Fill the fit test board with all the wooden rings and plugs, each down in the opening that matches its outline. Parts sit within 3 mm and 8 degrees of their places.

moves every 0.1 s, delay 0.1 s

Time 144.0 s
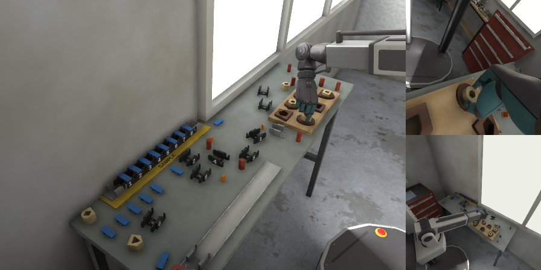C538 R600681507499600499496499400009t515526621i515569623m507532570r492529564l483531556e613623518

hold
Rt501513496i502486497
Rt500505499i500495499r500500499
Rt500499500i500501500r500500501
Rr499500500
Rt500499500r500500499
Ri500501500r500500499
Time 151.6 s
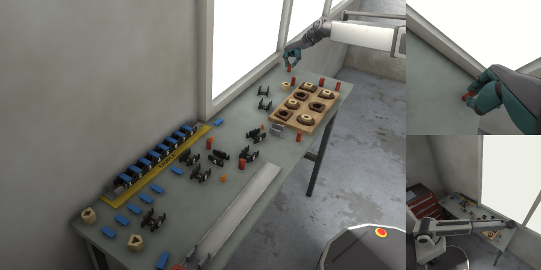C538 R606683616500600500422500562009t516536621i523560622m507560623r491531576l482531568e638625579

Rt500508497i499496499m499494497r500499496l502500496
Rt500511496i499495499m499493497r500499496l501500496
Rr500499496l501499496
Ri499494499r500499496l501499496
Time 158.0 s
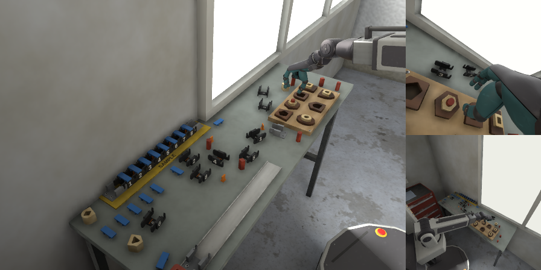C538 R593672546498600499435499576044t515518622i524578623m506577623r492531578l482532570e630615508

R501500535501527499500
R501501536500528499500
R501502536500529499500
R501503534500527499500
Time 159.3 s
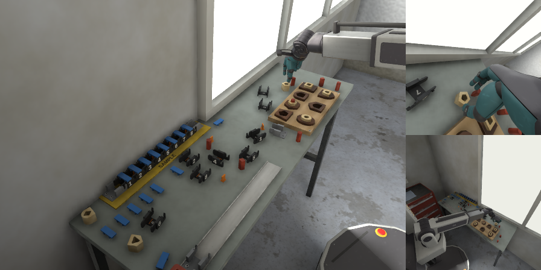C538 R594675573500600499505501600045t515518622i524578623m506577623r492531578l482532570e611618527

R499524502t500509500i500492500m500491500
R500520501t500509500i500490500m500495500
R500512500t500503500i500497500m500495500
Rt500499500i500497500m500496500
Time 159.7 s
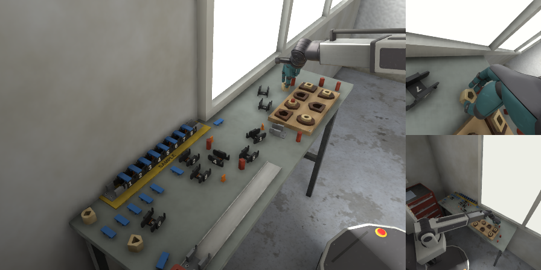C538 R593684573500600500506500600030t515525622i524570623m506570623r492531578l482532570e610626527

Rt501503499i499500500m500497499
Rt501512497i499495499m500495498r500499497l501500498
Ri499496499m500496498r500499496l502499496
Rt501513496i499495499m500495498r500499496
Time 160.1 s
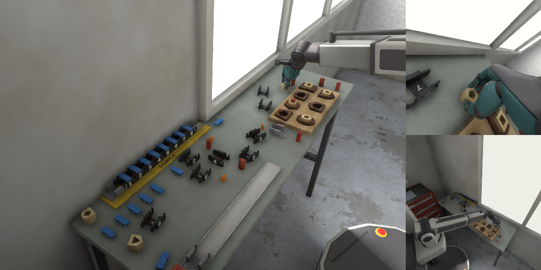C538 R593685573500600500506500600027t515526622i524568623m506568623r492531577l482532569e610626527

Ri499494499m500494498r500499496l502499496
Rt501514496i499492499m500492498r500499496l501499496
Rr500499496l501499496
Rm500491497r500499496l501499496
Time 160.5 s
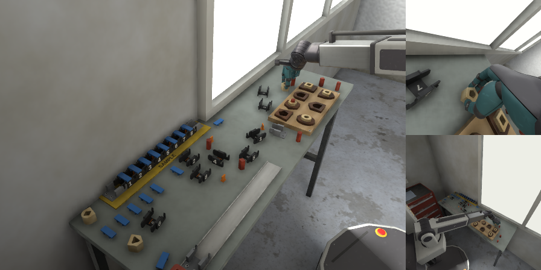C538 R593685573500600500506500600026t515528621i524569623m506569623r492529573l483531564e610626527

R501499501t501515495r500499496
R501492501i499492498r500499496l500500498
R500483500t501516495r500499496
R499475495r500500496l500501499
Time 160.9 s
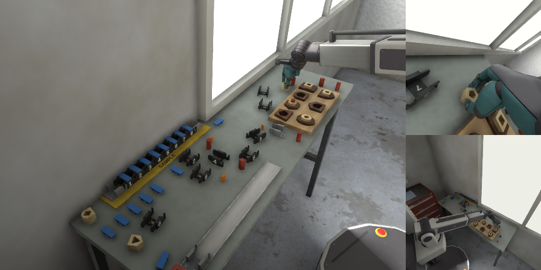C538 R593684573500600500506500600026t515527621i524568623m506568623r492528569l484530559e611625527

R497471488499502500500i499492498m500491497l500501499
R493470473498504500500t501517495l500501499
R489473457497505500500t501518494i499491498m500490497r500500497
R487483444495507500500t501519493
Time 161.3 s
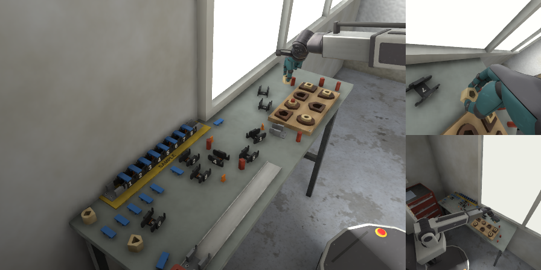C538 R592672567500600499508501600025t515527621i524568623m506568623r492528566l483531557e609615521

R486493439495508501500r500501498l501500500
R485499437495508501500r500501498
R485502438495508501500
R487505445495507501500
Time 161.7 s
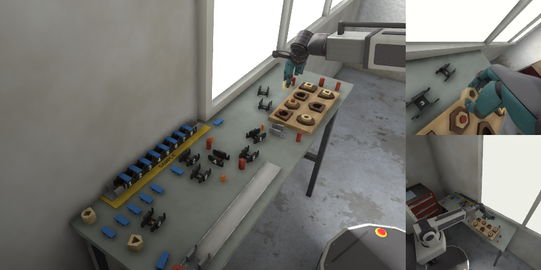C538 R586667542498600494519507598025t515528621i524568623m506568623r492529564l483531557e604609501

R489508454495506501500
R492510466496505500500
R494512474497503500500
R496514485498502501500
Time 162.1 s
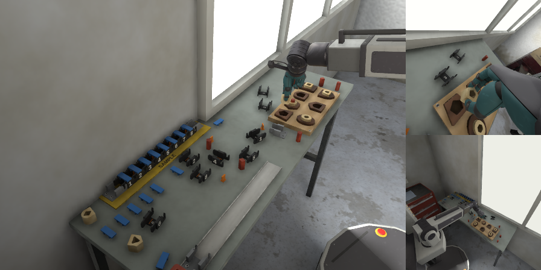C538 R581670521496599489528512595025t515528621i524568623m506568623r492529564l483531556e599610486

R498514493
R499509498
Rt502518494i498490498m500489496
hold
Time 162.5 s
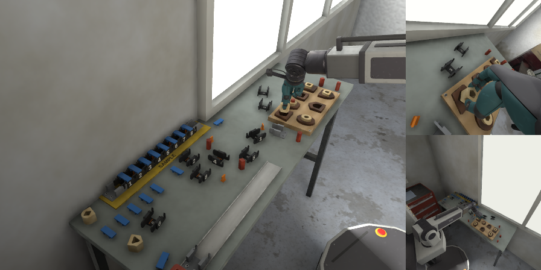C538 R580675517495599487530513595025t515528621i524568623m506568623r492529564l483531556e598614483

hold
hold
hold
R501500502
hold
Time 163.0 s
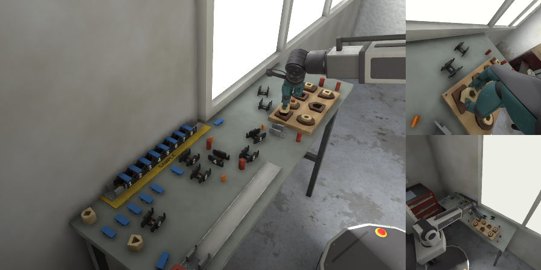C538 R580675517495599487530514595025t515528621i524568623m506568623r492529564l483531556e598614483

hold
hold
R500504502500500499500
R500508502
R500508502
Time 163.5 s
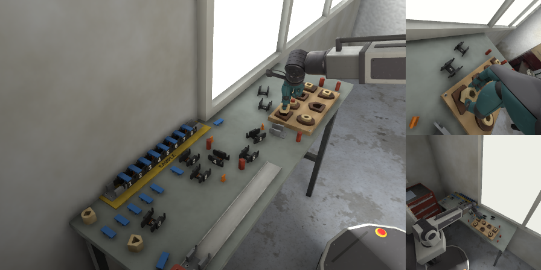C538 R580676517496599487530513595025t515528621i524568623m506568623r492529564l483531556e598615483

R500505502
R501502503
R501501503501500500500
R500501501505500498500
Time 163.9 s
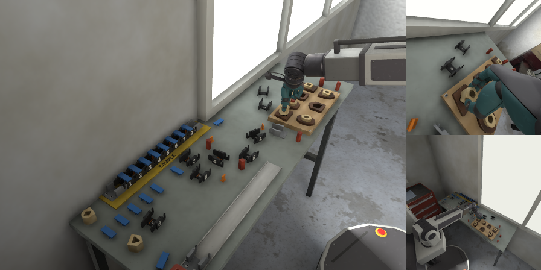C538 R580678518496599487530513595025t515528621i524568623m506568623r492529564l483531556e598617484

R499502498508500497500
R499503497509500497500
R499505497507500498500
R500507499504500499500
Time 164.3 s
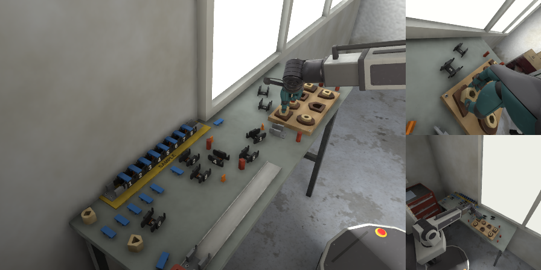C538 R580679517500600498530502595025t515528621i524568623m506568623r492529564l483531556e596619479

R500507500
hold
R500502501
hold
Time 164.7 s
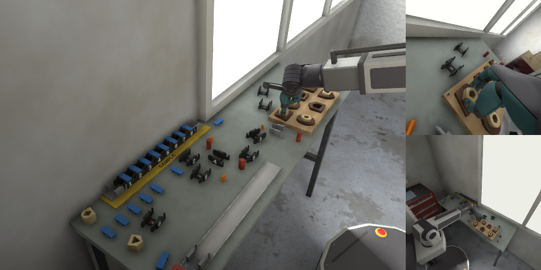C538 R580681517501600501530499595025t515528621i524568623m506568623r492529564l483531556e596622477

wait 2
R500499501t502514496i499493499m499491497
Rt500505499i500498500m500497499r500500499
Rt500499500i500501500m500501500r500500501
Rr499500500
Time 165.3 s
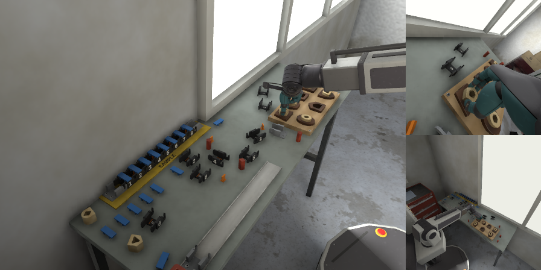C538 R580681517501600501530499595026t515527621i524568623m506568623r493529564l483531556e595622478

Ri500501500m500501500r500500499
Rt500499500i500501500m500501500r500500499
Rt500497500i500503500m500503500
Rt500493500i500507500m500507500r500500503l500500502
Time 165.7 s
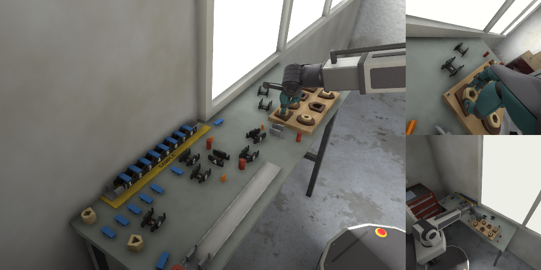C538 R580681517501600501530499595029t515526621i524570623m506570623r493529565l483531557e595622478

Rt500494500i499506500m500506500r499500503l499500505
Ri499503500m500503500r499502509l499501510
R501497501l500500506
R501484501r500501504
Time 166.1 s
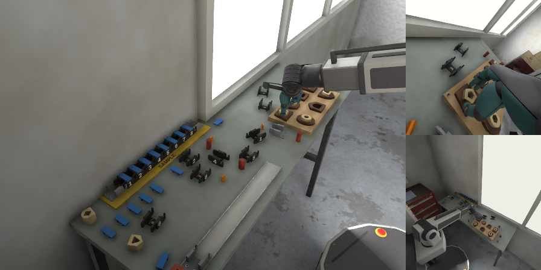C538 R580681517501600501530499595042t515520621i524576623m506577623r492529569l482531561e595622478

R501473501r500501503l500501502
R500479501r500501503l500501503
hold
Rr499501503l500501505
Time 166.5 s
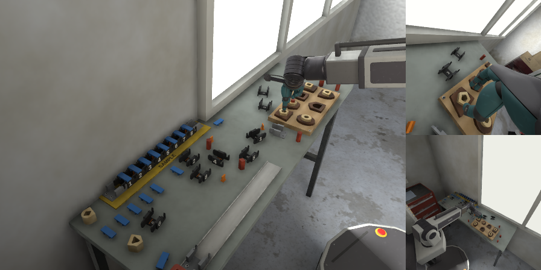C538 R580673517501600501530499595042t515519621i523576623m506576623r492531575l482532566e596616477

hold
R501500501l500501502
Rl500500501 B500505500
B499513500
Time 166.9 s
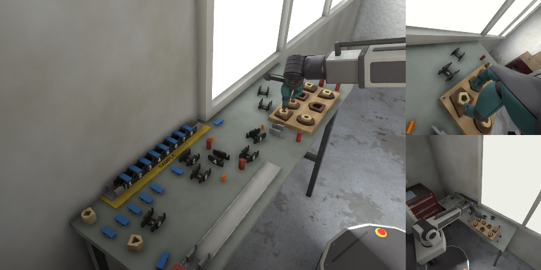C538 R580673517501600501530499595042t515519621i523576623m506576623r491532579l482532570e596615477

Rl500500501 B498522500
B497530500
B497538500
R499500500 B497545500
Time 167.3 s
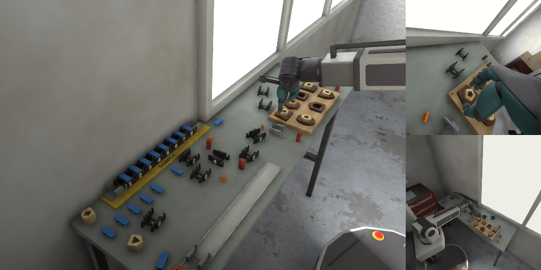C538 R574673511500600500530499595042t515519621i523576623m506576623r491532579l482532570e590615472

B496551499
B496555499
B495558500
B495559500
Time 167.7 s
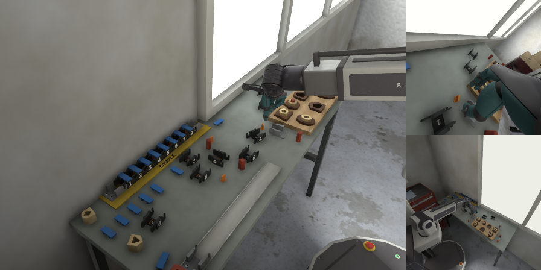C538 R558673498501600500530499595042t515519621i523576623m506576623r491532579l482532570e574615458

B495559500
B496559500
B496555500
B496551499
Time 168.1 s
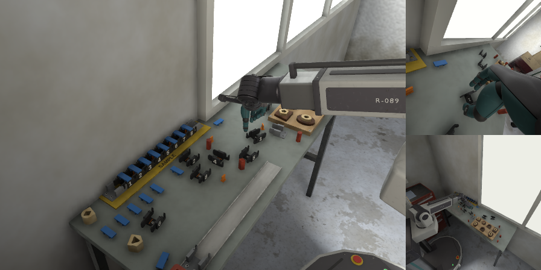C538 R538673481501600501530499595042t515519621i523576623m506576623r491532579l482532570e554615442

B496546499
B497539500
B498531500
B498522500
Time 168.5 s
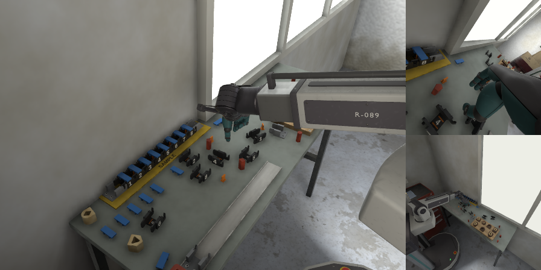C538 R524673468501600501530499595042t515519621i523576623m506576623r491532579l482532570e540615429

B499514500
hold
hold
hold
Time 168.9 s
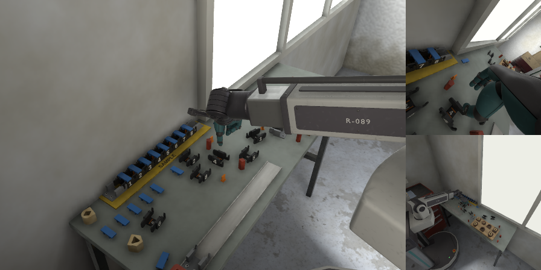C538 R518673464501600501530499595042t515519621i523576623m506576623r491532579l482532570e535615425

hold
hold
hold
hold
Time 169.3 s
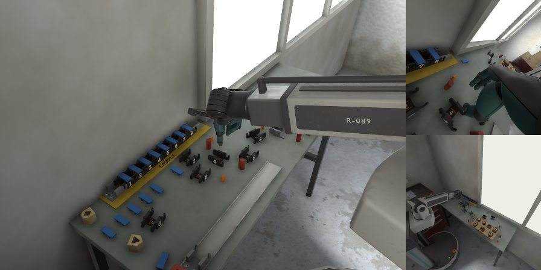C538 R518673464501600501530499595042t515519621i523576623m506576623r491532579l482532570e534615425

Ri500501500
Rt500496501i499506500m500494498
Rt500486502i497515499m499479490
Rt500477501i495522497m499471481
Rt500476500i494521496m500471472
Ri495513496m502480474
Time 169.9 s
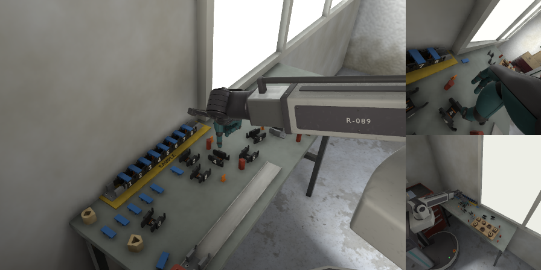C538 R519673464501600501530499595052t515506623i521590622m505557614r491532579l482532570e534615425

Rt500492499
Rm500496492
Rm500498497
R497500499500498500500t500502500i500498501
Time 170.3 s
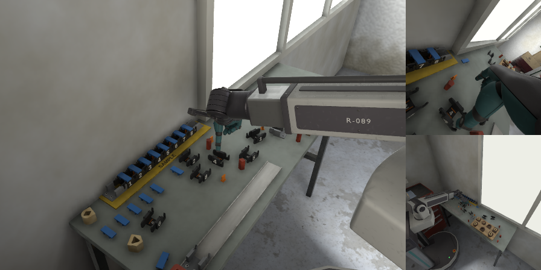C538 R519673464501600501530499595065t515490622i516603619m506537588r491532579l482532570e534615425

R489499493499491498500t500506500i499495502
R480498486499484496500t500509499i499492502
R472497481499478495500t500510499i499491502
R466496477499474494500t500510500i500490502
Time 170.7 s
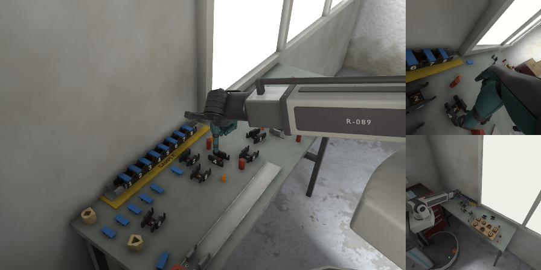C538 R514673461504600500518499598056t515496622i515598620m506536587r491532579l482532570e532615422

R463496474500471493500t500510500
R460496472501469493500t500511500i500494501
R460496471502469493500t500509500i500493501
R460497470502469494500t500507500i500491501
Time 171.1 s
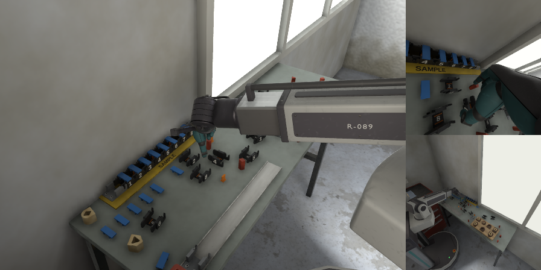C538 R499671450513599504477499597039t515508622i515588622m506536587r491532579l482532570e525614413

R460497470502468494500t500505500i500492500
R460498471503468494500t500495500i500494500m500500499r500499499
R460498471504468495500t500493500i500499500
R461499470505468496500t500497500i500500501
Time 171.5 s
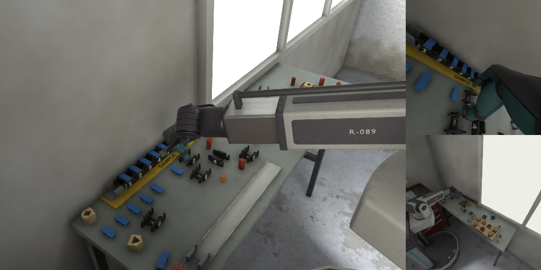C538 R482670437519597516436500577028t515514622i515579623m506536587r491532579l482532570e517613404

R461500470506468497500t500502500
R461501470506468497500t500504500m500500501
R462502471506468498500t500505500
R461502470506468498500t500504500i500501500
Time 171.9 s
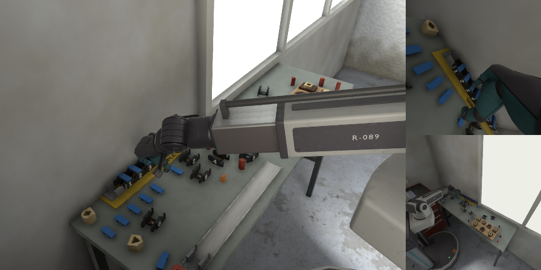C538 R465670425514593533408500540030t515512622i515579623m506536586r491531579l482532570e509615396

R463502471507469499500
R462503471507468501500t500502500
R463504472506468501500
R465504473506470502500i500502500
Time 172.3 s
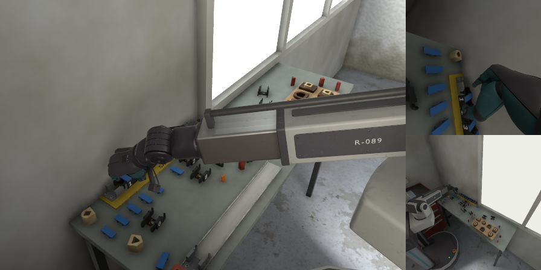C538 R448671412497589546400500494027t515516622i515579623m506536587r491531579l482532570e501617391

R466504475506471503500t501509498i501493500m500499497r500499497l501500498
R469504478505473503500t500500499i500503500m500501500r500500499l500500501
R472504480504476503500t500498500i500501500
R476505483503479503500t500498501m500501501l500501501
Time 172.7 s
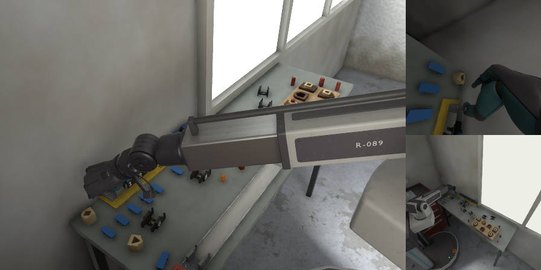C538 R433672400475584548411501454020t516521621i516577623m506536586r491531578l482532569e493620389

R482507488502484503500t500508499i500492500m500499497r500499497l501500498
R488507493501489502500t500498500i500504499m500499500r500500499l501500499
R494504497t500497501i500503500m500500501l501500501
Rt500499501i500498500r500500501
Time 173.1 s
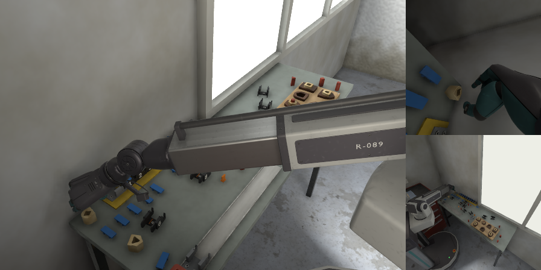C538 R424675394461581544425500434019t515522621i516577623m506536585r491531577l482532569e487624390

Rt500499500i500497500
Rt500499500i500498500
R501504502t500502500i500504500
R502514502500499500500t500506500i499500500
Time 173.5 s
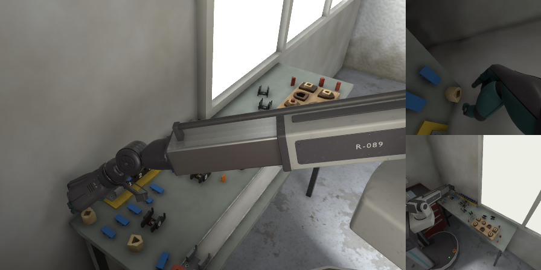C538 R424675394461581543426500433024t515518622i516577623m506536587r491531578l482532570e486624390

R502522502500498500500t500510500i500495500
R500522502t500511500i500492500
R500518501t500509500
R500510501t500503500i500494500
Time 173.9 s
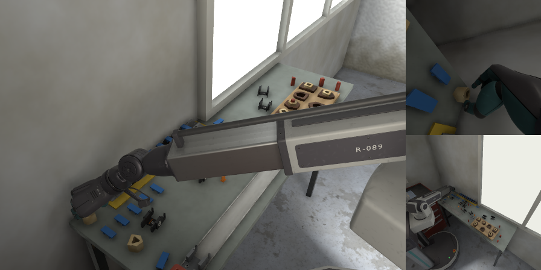C538 R424683394460581543427500432014t515527622i515575623m506536587r491531579l482532570e486631391

Rt500502499i500491499m500500499r500500499
R501500501t501509497i501484498m500498496r500499496l501500498
Rt502517494i503479496l501499496
Rt503519493m500498496r500499496l502499496
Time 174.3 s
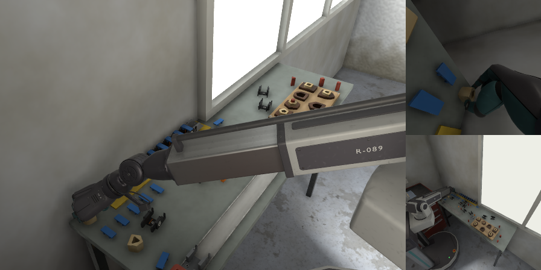C538 R424685394460581543427500432011t515527622i515570623m507536586r491531578l482532570e486633391

Rt503521493i503480496m500498496r500499496l502499496
Rt502520493m500498496r500499496l502500496
Rt502519494m500499496r500499496l501499496
Rt502519493m500499496r500499496l501499496
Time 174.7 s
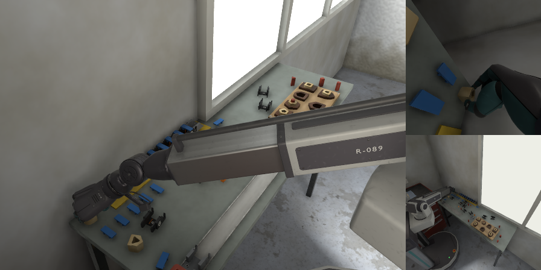C538 R425685394460581543427500432009t515528622i515569623m507533581r491530573l484531564e486633391

Rm500499496r500499496l500500497
R500497501m500499496r500499496
R500489501m500499496r500499496l500501498
R501480502m500499496r500500496
R503473504500501500500
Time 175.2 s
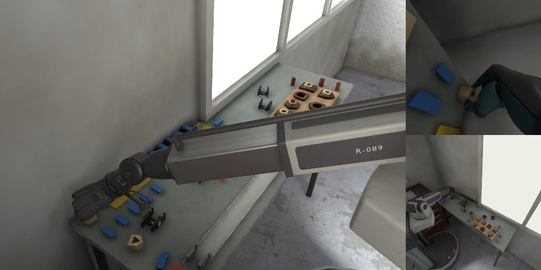C538 R424684394460581543427500432008t515528622i515569623m507532575r492528568l483530559e486632391

R508470510500502500500m500500497r500500497l500500499
R517469522500505500500
R527473534500508499500
R536483544500510499500m500501499r500501497
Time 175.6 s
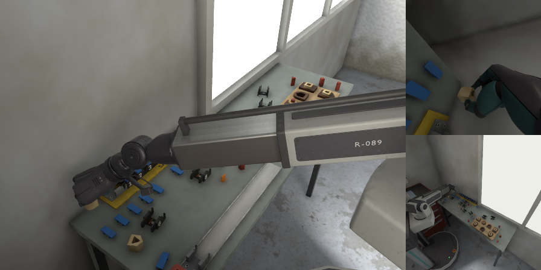C538 R428672398462581544425500434008t515528622i515569623m507532571r492528566l483531557e491621394

R541493548501511499500
R544498550501512499500
R544498549501513499500
R546498549501513499500
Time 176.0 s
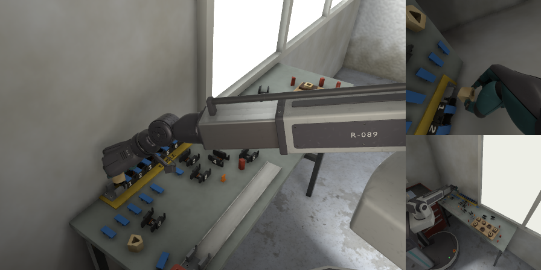C538 R445667418470581550415501447008t515528622i515569623m507533570r492529564l483531556e506616404

R546498548501512499500
R546498547501512498500
R547498547501512498500
R549498547501513498500
